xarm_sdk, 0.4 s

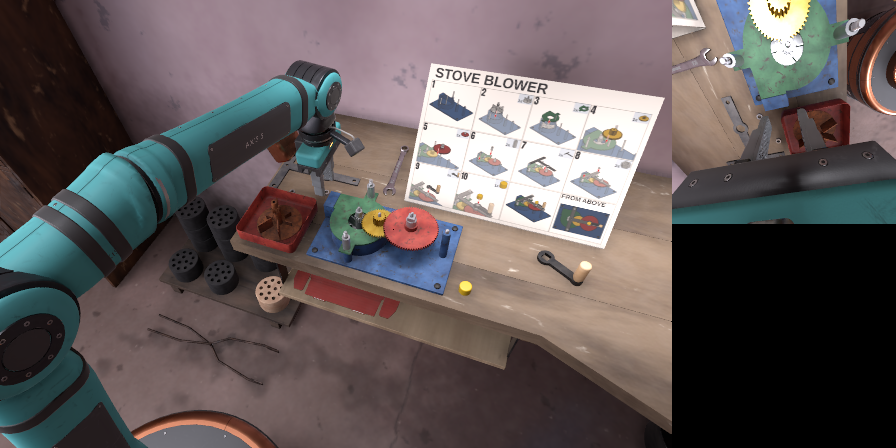R 701 88 914, -1 0 -100, -96 -28 1, 38. Camera 235 -382 1583, 45 44 -77, 63 -78 -7
arm.set_servo_cartesian([700.8, 88.4, 914.2, 179.5, -0.1, -73.5])
arm.set_gripper_position(291)

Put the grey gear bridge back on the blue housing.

arm.set_servo_cartesian([761.3, 184.3, 887.9, 179.9, 0.1, -73.4])
